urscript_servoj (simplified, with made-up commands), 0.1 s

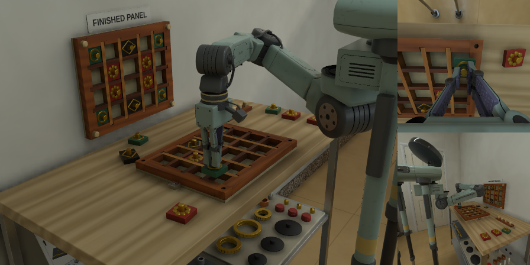R joints 29 105 -70 133 -66 94 -73, 470 213 87, 1 0 -100, 0 100 0, 12. Torso joints 619. Base. Camera -95 995 548, 57 -73 -38, -79 -61 -3
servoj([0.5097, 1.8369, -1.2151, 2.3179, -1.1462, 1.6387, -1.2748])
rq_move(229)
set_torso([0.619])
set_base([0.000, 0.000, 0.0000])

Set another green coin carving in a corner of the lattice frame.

servoj([0.5325, 1.8221, -1.2238, 2.3573, -1.1485, 1.6285, -1.2603])
rq_move(254)
set_base([0.000, 0.000, -0.0001])
